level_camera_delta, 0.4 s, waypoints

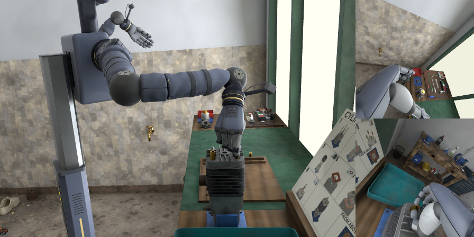R 141 332 810, 0 100 0, -27 0 -96, 5, tips 17 32 106, 18 61 109, 7 45 63, -10 43 56, -22 41 51. L -157 21 1869, 82 54 -17, 1 -32 -95, 96, tips 15 12 123, 21 -106 124, 4 -106 125, -13 -107 122, -28 -104 102. Base. Camera 576, -2 26 97, 100 7 0

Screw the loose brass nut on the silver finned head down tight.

R500500498500397500504t500496500i499504499m500499506r500499504l500499504 L499500500 B500500500
